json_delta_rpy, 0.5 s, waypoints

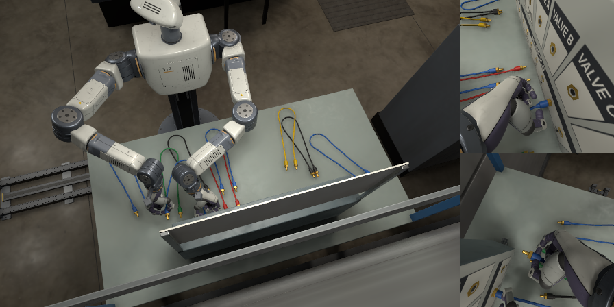R 651 -173 107, 42 52 -74, -1 -82 -58, 3, tips 20 33 106, 20 57 109, 7 45 63, -10 43 55, -22 42 51. L 698 -40 62, 58 -30 -76, 1 -93 37, 14, tips 17 -26 107, 17 -68 108, 7 -43 75, -10 -40 68, -22 -40 59. Base. Camera 982 -53 1350, -37 13 -92, 27 96 2

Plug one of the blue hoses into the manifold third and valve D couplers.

{"right": {"position": {"x": 19.5, "y": 64.0, "z": 52.4}, "rotation": {"roll": -12.9, "pitch": 8.5, "yaw": 2.2}, "grip": 0.00, "thumb": {"thumb_x": 0.4, "thumb_y": 7.9, "thumb_z": -4.8}, "index": {"index_x": 0.8, "index_y": -13.4, "index_z": -8.3}, "middle": {"middle_x": 0.0, "middle_y": 0.0, "middle_z": 0.1}, "ring": {"ring_x": -0.6, "ring_y": 0.5, "ring_z": -0.2}, "little": {"little_x": 0.4, "little_y": 0.0, "little_z": 0.3}}, "left": {"position": {"x": -32.4, "y": 55.3, "z": 49.0}, "rotation": {"roll": -16.3, "pitch": 1.9, "yaw": -2.8}, "grip": 0.16, "thumb": {"thumb_x": 0.0, "thumb_y": -0.1, "thumb_z": 0.0}, "index": {"index_x": 0.0, "index_y": 0.1, "index_z": 0.0}, "middle": {"middle_x": 0.0, "middle_y": -0.2, "middle_z": -0.6}, "ring": {"ring_x": 0.0, "ring_y": 0.0, "ring_z": -1.1}, "little": {"little_x": 0.5, "little_y": 0.5, "little_z": 0.5}}, "base": {"forward": -0.2, "left": 0.4, "turn_left": 0.0}}
